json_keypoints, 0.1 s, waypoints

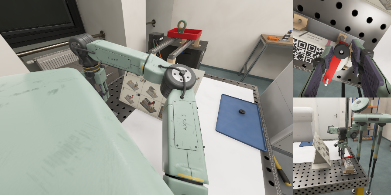R 288 544 127, 0 0 -100, 68 -74 0, 36. Base. Head 52 41. Camera 208 66 493, 46 59 -66, 79 -62 0
{"arm": {"points": [287.7, 544.3, 246.5, 268.7, 564.7, 126.5, 306.4, 523.7, 126.5]}, "base": [0.0, 0.0, 0.000], "head": [0.908, 0.724]}

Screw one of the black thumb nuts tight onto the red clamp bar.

{"arm": {"points": [287.1, 544.3, 246.4, 262.9, 558.4, 126.5, 310.9, 530.2, 126.4]}, "base": [-0.6, 0.3, 0.000], "head": [0.905, 0.724]}
